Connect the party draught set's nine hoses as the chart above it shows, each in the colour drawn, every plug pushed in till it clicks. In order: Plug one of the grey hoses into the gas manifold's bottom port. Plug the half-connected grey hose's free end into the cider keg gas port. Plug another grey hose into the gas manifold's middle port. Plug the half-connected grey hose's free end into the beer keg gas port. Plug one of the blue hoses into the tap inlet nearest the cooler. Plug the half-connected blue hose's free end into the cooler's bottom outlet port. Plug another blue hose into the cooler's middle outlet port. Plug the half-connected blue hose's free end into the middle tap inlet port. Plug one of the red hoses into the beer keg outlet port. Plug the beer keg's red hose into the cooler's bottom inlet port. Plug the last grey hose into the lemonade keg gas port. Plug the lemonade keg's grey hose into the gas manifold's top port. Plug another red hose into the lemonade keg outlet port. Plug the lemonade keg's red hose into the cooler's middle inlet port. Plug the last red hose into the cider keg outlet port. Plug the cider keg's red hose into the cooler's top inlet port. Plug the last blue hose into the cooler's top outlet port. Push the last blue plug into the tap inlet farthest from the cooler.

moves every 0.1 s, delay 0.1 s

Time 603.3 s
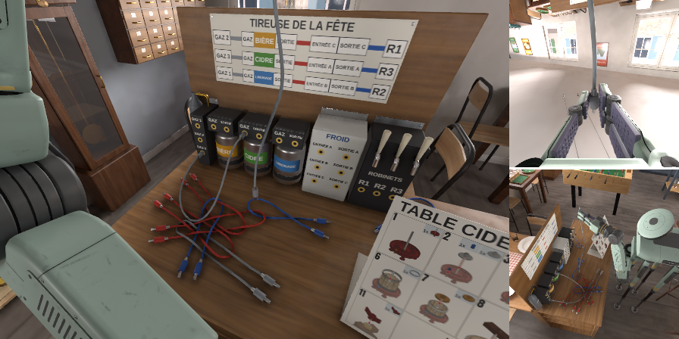C539 R502452356573488567432500573015e436544290

hold
hold
hold
hold
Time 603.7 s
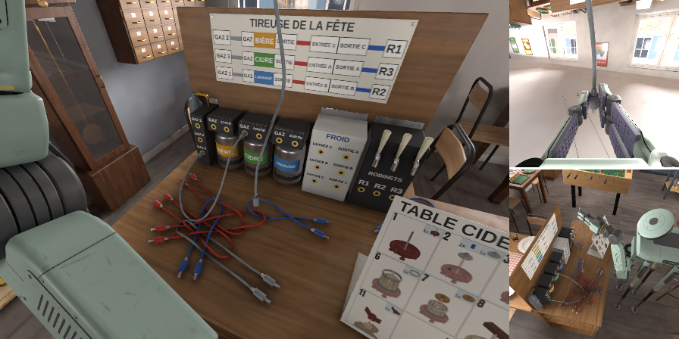C539 R502452356573488567432500573015e436544290

hold
hold
hold
hold
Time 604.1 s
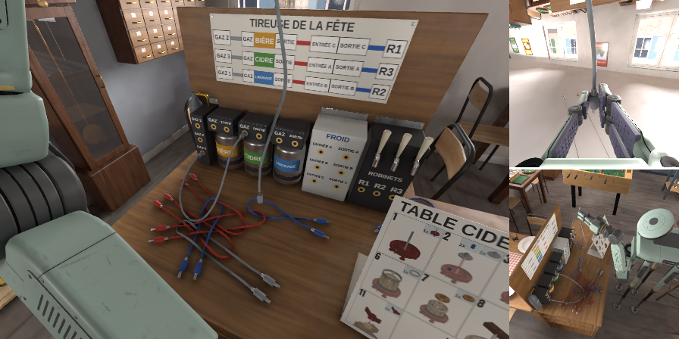C539 R502452356573488567432500573015e436544290

hold
hold
hold
hold
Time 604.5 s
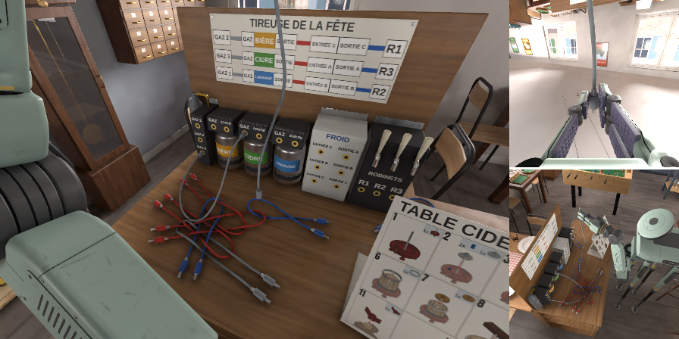C539 R502452356573488567432500573015e436544290

hold
hold
hold
hold
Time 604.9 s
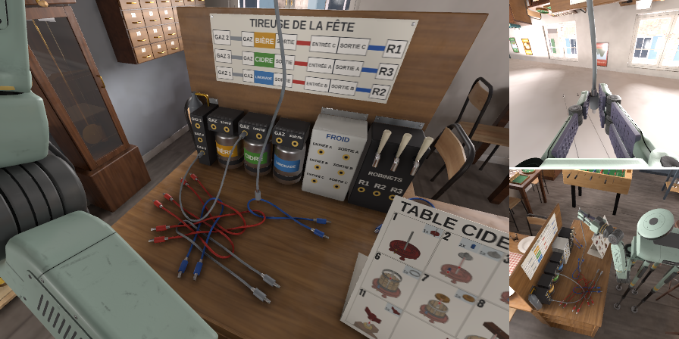C539 R502452356573488567432500573015e436544290

R503501498
R507503494
R515506488
R521509482500501500500
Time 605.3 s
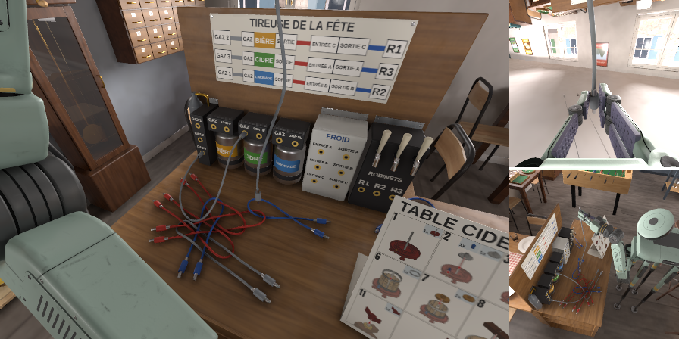C539 R504453355573488567432500573015e435544290

R525510479e493502491
R526510478e493500488
R525511478
R522513480499500501500
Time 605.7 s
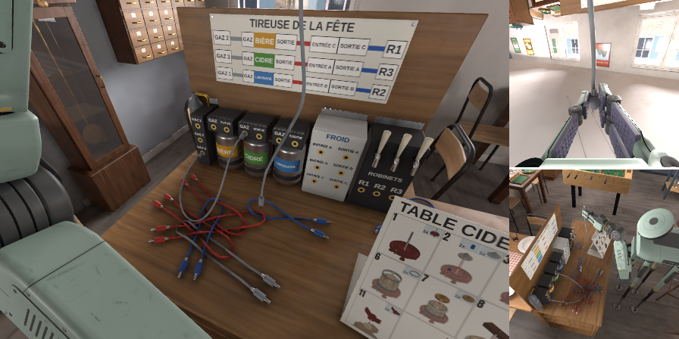C539 R513457347573488567432500574015e432545286

R512516487498498502500
R502520494497496504500
R498526496495494505500e491501482
R500531494494493505500e490500477
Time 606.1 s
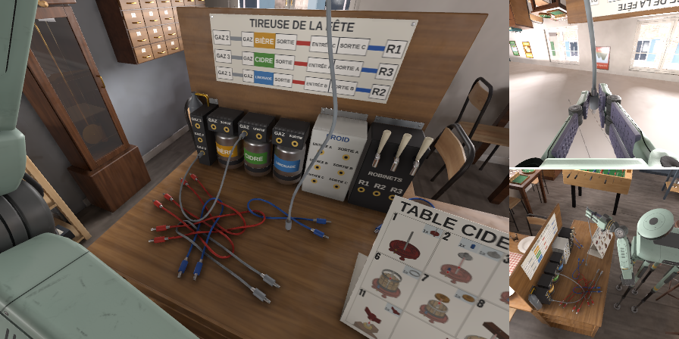C539 R518465341571492570430500571015e429546280

R501533491494493506500e491499475
R501533491494493506500
R501534492493493506500
R499535494492492506500
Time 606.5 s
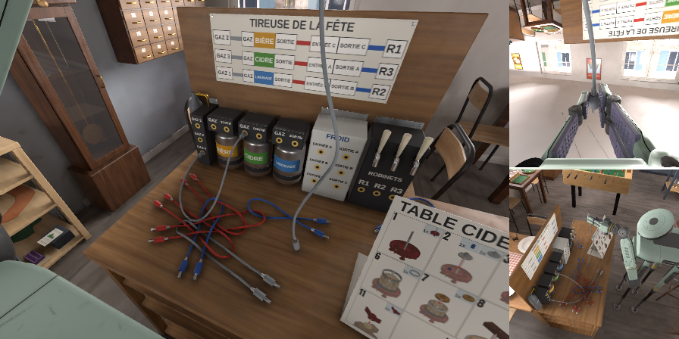C539 R519478338563503577422500563015e425546270

R486536503491490506500e494499477
R472540513489488507500e494500476
R461544521486486509500e495500479
R459545525483486509500e498497484
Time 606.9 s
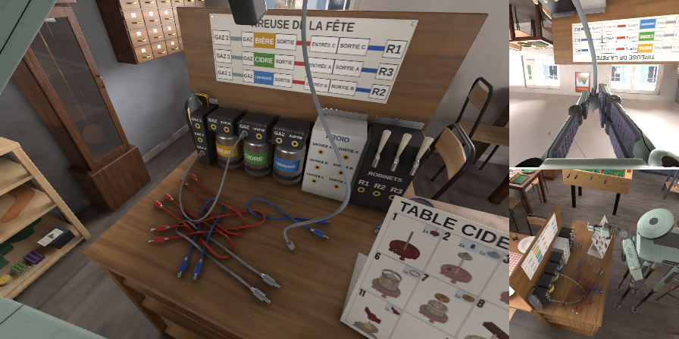C539 R511494340550519584414500551015e423547261

R458547527481485508500e501493486
R458547527481485508500e503491489
R458547527482485507500e503494499
R459547527481485506500e502499512
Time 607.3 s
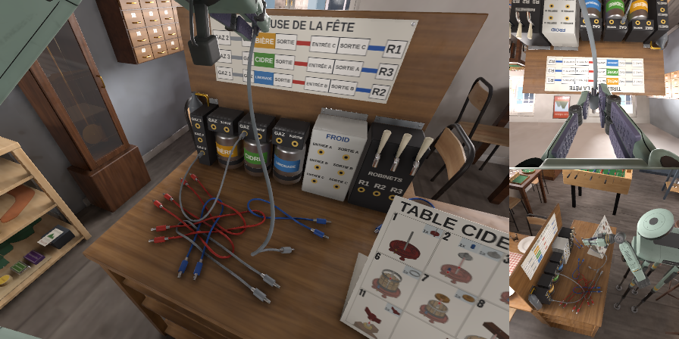C539 R494513351529546584405500532015e423544258

R460546528481486505500e503498515
R461545527481486504500e505498520
R466541524482487503500e504502523
R472536521484489502500
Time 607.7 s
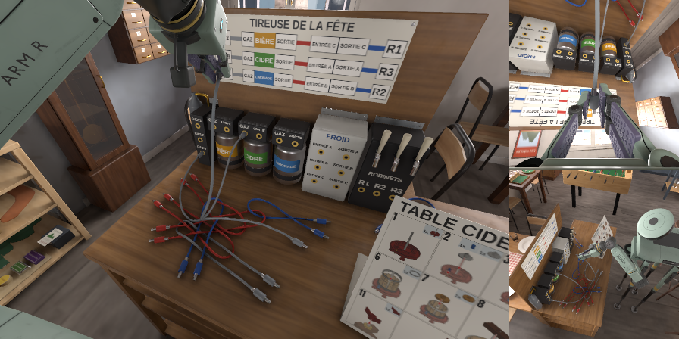C539 R478533362510569572401500513015e424545266

R477530518486492502500
R479528517487493501500
R476534520488494501500
R470544526488494501500e503508517
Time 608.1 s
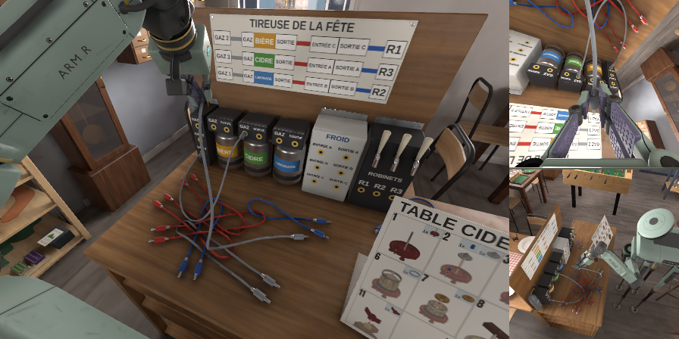C539 R468546370501582557400500501015e426546273

R464557536487498503500e504513525
R463565544486503506500e508516536
R468565547487508509500e512518541
R474559545489512511500e515518539
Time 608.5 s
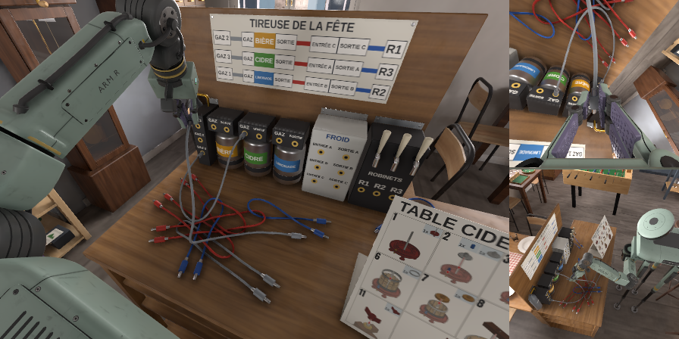C539 R453570386496592540400495502015e430552286

R480553543493514513500e516517537
R482550542495515513500e516518532
R484549541497516513500e516519530
R485546540497515512500e519518530
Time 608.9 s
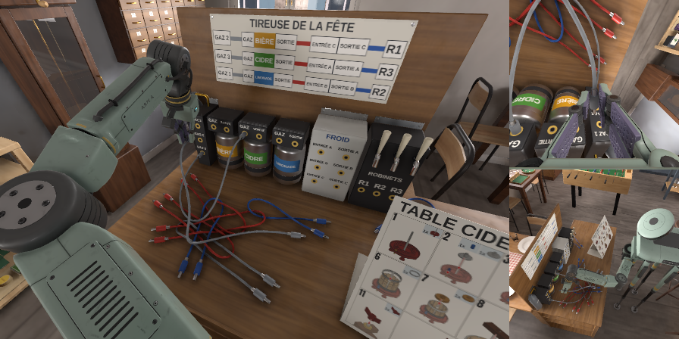C539 R445592403487594530405480523015e437559301

R492537538499511510500
R498528535500508507500
R503517528
R504508520
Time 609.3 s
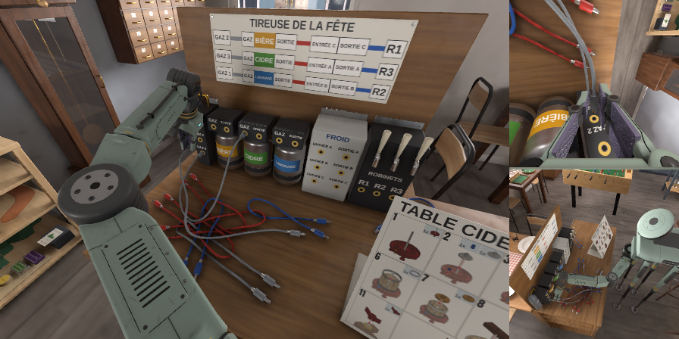C539 R442606418481594530412470537015e446565312

R503502511
hold
hold
hold
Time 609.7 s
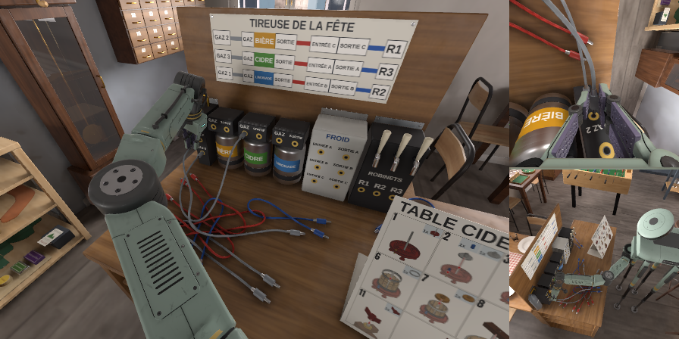C539 R443608422480593531412469537015e448566314

hold
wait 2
R502499502499500501500
R503499504
R504499506
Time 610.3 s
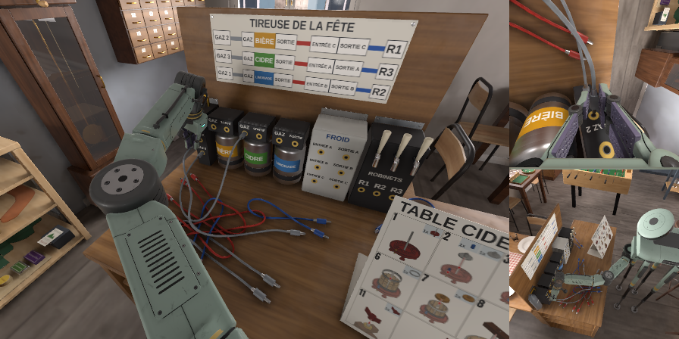C539 R443607423480593530412469537015e450566315

R502500506
R502500506
R503500506
R502500505
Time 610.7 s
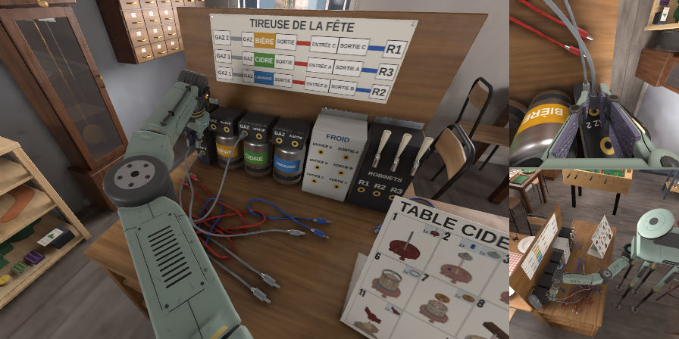C539 R444607425480593529412469537015e453566318

R502500504
hold
hold
R503500506
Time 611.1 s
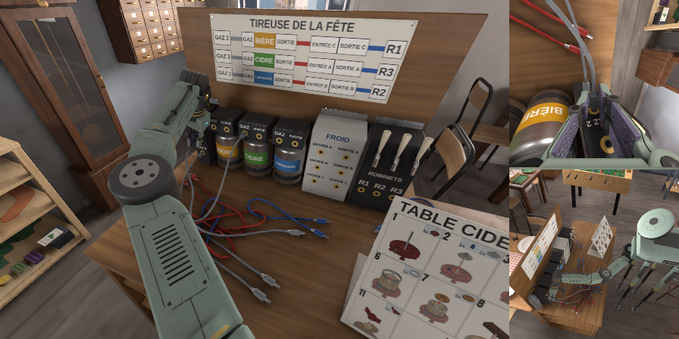C539 R444607425480593529412469537015e453566318

R504500509
R505500512
R506500514
R506500514
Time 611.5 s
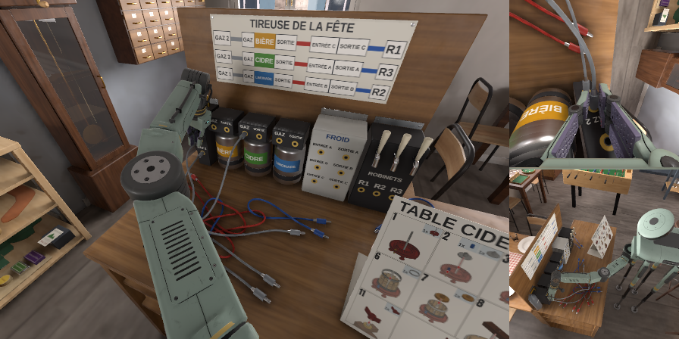C539 R445607428480594528412470537015e459566322

R504500509
R502500504
R500500499
hold
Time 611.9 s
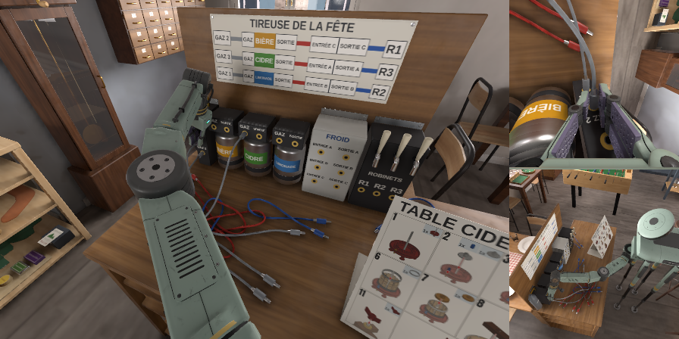C539 R445608427479593529412469537015e457566320

R500499499
hold
hold
R501499499500500500515
hold
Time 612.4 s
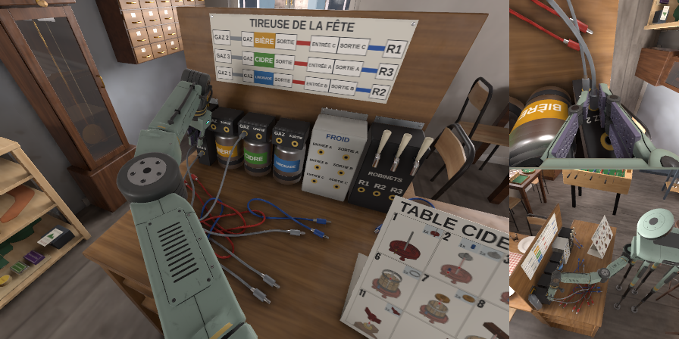C539 R445608427479593530412469537015e456566320

hold
hold
hold
hold
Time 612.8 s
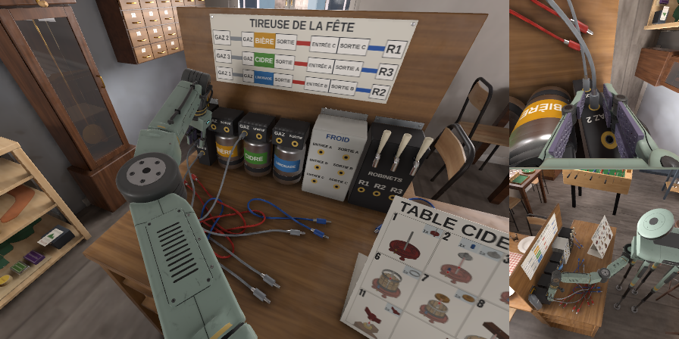C539 R445607427479593530412469537030e455566320

R501490493
R503479485500501499500e486486487
R509468473500505499500e475480475
R516466462499509498500
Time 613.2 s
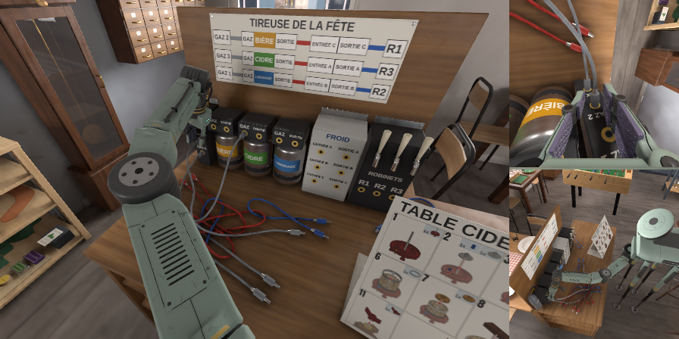C539 R446603424480593530413469537030e453564317

R522468454498513497500
R526473452497515496500
R530480450497518495500e473492465
R533487449496519495500
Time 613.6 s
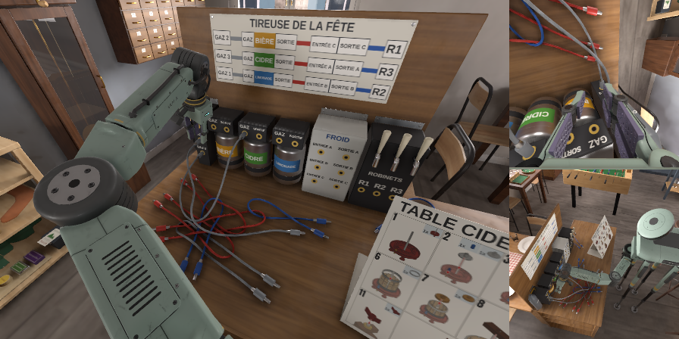C539 R456589404489594532420472554030e437557300

R537495449496521495500
R539503452495521496500e483509478
R541511454495521496500e486512483
R542516456495521496500e489514488
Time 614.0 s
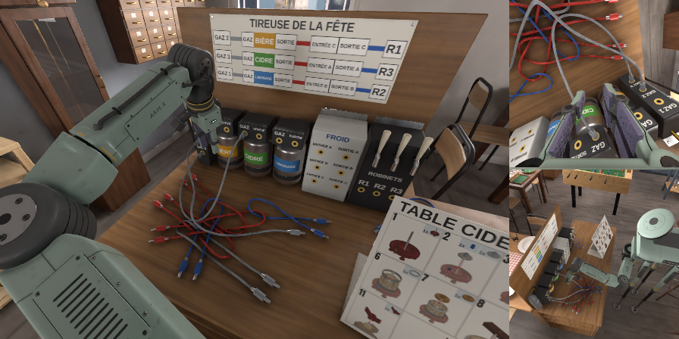C539 R469588386501596529435478573030e430558291

R544521459494522496500e492518494
R544524462494522496500e495519499
R546528464494522497500e498520504
R546529467495521497500e501519508
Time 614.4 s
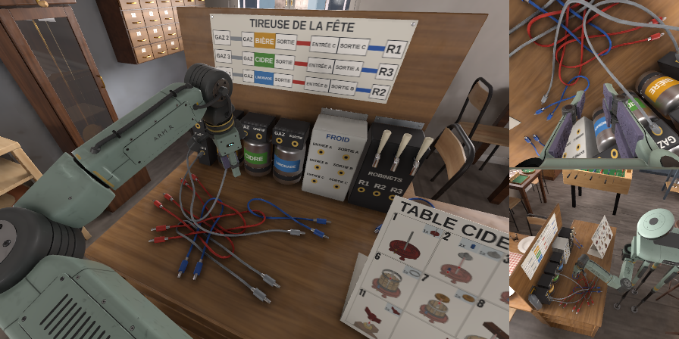C539 R488597367514597520463487592030e426567288

R549531470494521498500e506519516
R550531473494521498500e509518520
R551532476494521498500e514516525
R549531480495520499500
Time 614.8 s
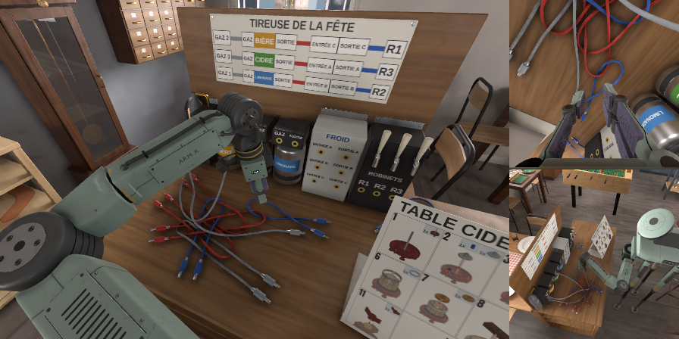C539 R505608356519598509488493599030e428572293

R543530484496517499500
R535529489497513500500
R520524494498507500500
R509518497499503500500e504507505
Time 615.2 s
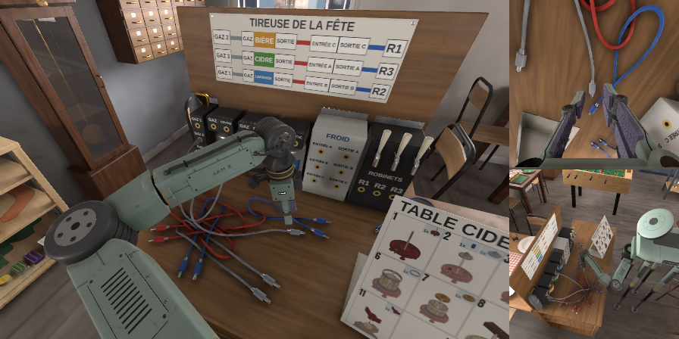C539 R524622349520598497514500599030e436580305

R502510499
R500503500
hold
hold
hold
